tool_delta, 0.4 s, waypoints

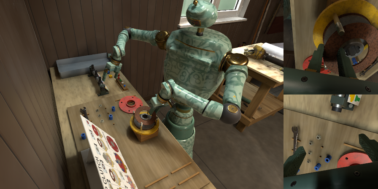R -193 634 1003, -33 94 -9, 56 27 78, 110. L 103 669 707, -29 95 15, -85 -18 -50, 28. Base. Camera 832, 3 61 79, 100 -5 0

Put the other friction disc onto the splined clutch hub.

R501499500501501499500 L507496526500507501487 B500500500
